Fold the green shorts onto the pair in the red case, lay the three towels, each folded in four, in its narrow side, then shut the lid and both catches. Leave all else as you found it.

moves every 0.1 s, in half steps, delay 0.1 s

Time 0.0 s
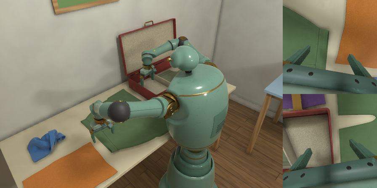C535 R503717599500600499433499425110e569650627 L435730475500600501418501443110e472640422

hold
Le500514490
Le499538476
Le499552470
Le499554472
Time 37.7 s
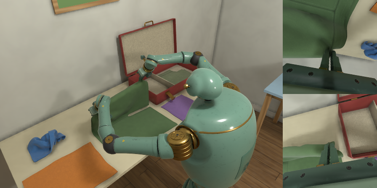C535 R490694576463583542575499566004e582652564 L415720518457576548425500434006e459690423

hold
hold
R506508496 L502504496502500502500
R510518493 L504508496
R510522491500502502500 L506510494502500502500
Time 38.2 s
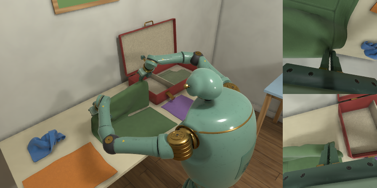C535 R491694576463583542575499566004e583653564 L416720518457576549425500434006e459690422

R512526491 L508512492504500504500
R515530487 L508514492
R517530485 L508512492504500502500
R519530483 L510514491504500502500
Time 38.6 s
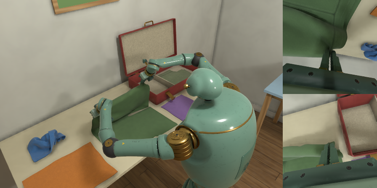C535 R493700574463582543575500566004e585655566 L417723517455574550425500434006e459692420

R519532481 L511516489e497504480
R519532479e514508507 L513516487502500502500
R521532477e510504504 L513514487
R523532475 L513514487502500502500
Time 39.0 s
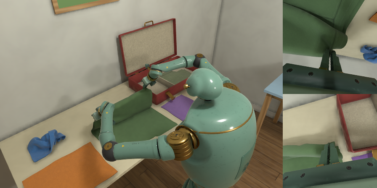C535 R497708570463582543575500566004e587658567 L419727515454572552425500434006e458694415

R523532475 L513516485
R523530475 L513514485
R523528473 L513514485502500502500
R521526473 L513512485
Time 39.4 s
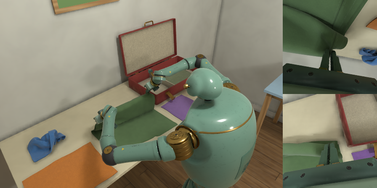C535 R502715565463582543575500566004e589660569 L422730512454571553425500434006e458696411

R521522475 L513510487
R521520477 L511510487502500500500
R519518477 L509508486
R515514479 L509506488
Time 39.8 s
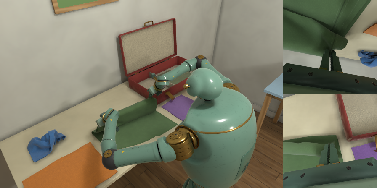C535 R507720559463582543575500566004e591662569 L425733509453570554425500434006e459698407

R513512483 L508504490
R508506490 L504502494500500502500
L500500498
hold
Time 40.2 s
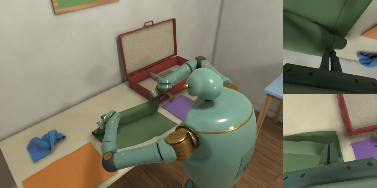C535 R510723556463582543575500566004e591663570 L426734507452570554425500434006e459699405

hold
hold
hold
R506504492 L504502496
R513510487 L508506492
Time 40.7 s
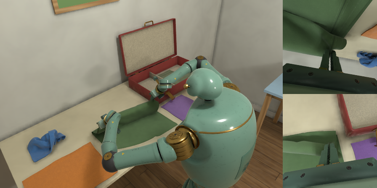C535 R510723556463583543575500566004e591663570 L426734507452569554425499434006e459699405

R517514483 L510508491
R519518479 L510510491
R521520477 L513512489
R521522475 L515512487500500498500
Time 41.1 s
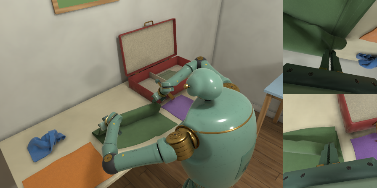C535 R513727552463582543575500566004e591664570 L429736505452569554425499434006e459700403

R523524473 L515512485
R525524471 L517514485
R526526469 L517516485
R526528469 L517514483
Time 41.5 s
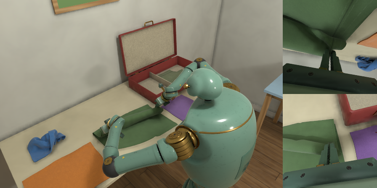C535 R519732546463582543575500566004e590667570 L432740502453570554425500434006e460701400

R528528469500500500500 L517514483
R526526469e488504497 L517514483
R526526469e478490493 L515514483
R525526471e471476487 L515514483
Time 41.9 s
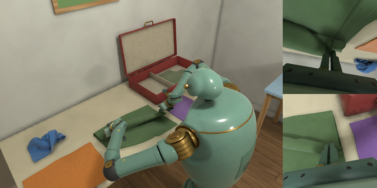C535 R524738539462582543575500566004e588669569 L436743498453570554425500434006e461703397

R523526473e467470484 L515512485
R523524475e463468480 L515512485
R521520477e463470478 L513510487
R519518479e461472474 L509508486
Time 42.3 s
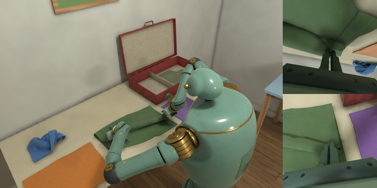C535 R529744533462582543575500566004e581664566 L439746495453570554425500434006e462704393

R515516483e463474474 L509508488
R515514485e469478478 L506506490
Re485486489 L502502496
hold
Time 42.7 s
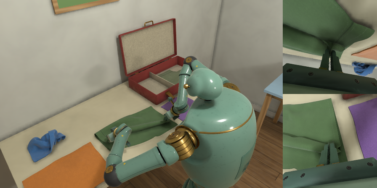C535 R532748530462582543575500566004e573658560 L441748493453570554425500434006e462704391

R502500500 L500498500
R502500500
hold
R502500500500500500516 L498498500502500500514
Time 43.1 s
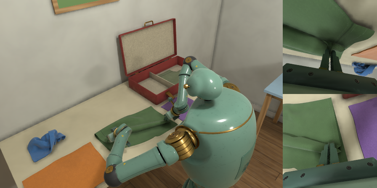C535 R532748530463582543575500566004e572658560 L441748493453570554425500434006e462705391

hold
R502498500
L500498500500498500500
hold
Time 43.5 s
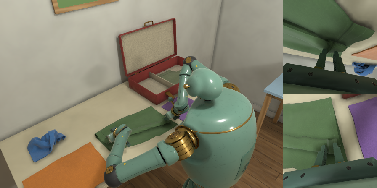C535 R532748530463582543575500566020e572658560 L441748493453570554425501434020e463704391

hold
hold
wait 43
R500498500500500500520 L500500500500500500520
R500496500 L500498500
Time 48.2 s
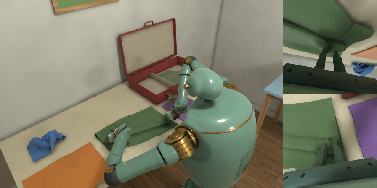C535 R532748530463582543575500566023e572658560 L441748493453570554425501434020e463705391

R502494498 L502494498
R506486492498500498500 L506488492
R513478487494498496500 L511482485
R515470483492498494500 L513476479
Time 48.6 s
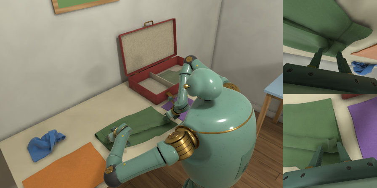C535 R533746529463583542575500566040e573657560 L442746492453570554425501434040e462704390

R515462483490500492500 L515468479
R511456489491500490500e530464505 L509464482496500498500
R504452494489500489500e538462506 L505460486490500494500e496488496
R498450500489500489500 L499458488485500487500e486462509
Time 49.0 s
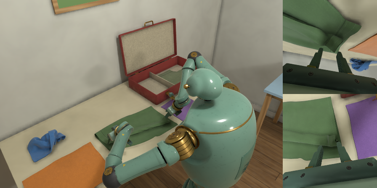C535 R536737526469588535575500566040e579650561 L444739487454571553425500434040e462701386

R494446506489500489500 L497458490481500483500e481448519
R492448510487500489500 L497456490479500481500
R487448513487500489500 L498454490479500481500
R481450519489500489500 L497454488479500483500
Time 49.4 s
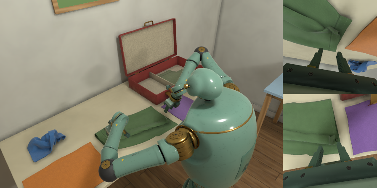C535 R534725527476593527575500567040e588644563 L444729485464583542425501434040e459692389

R477452523489500489500 L497456488479500483500
R475456525488502491500 L497458490481498483500
R475462527490502492500 L498462492483498485500
R475466527492500494500 L498466492487500489500
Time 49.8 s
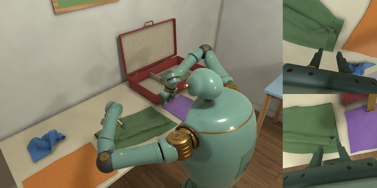C535 R529715532484597518575500566040e594641563 L443720482475592529425501434040e457685395

R479474523494500496500 L498472492488500491500
R487486513 L500484496492500494500
R496496506
hold
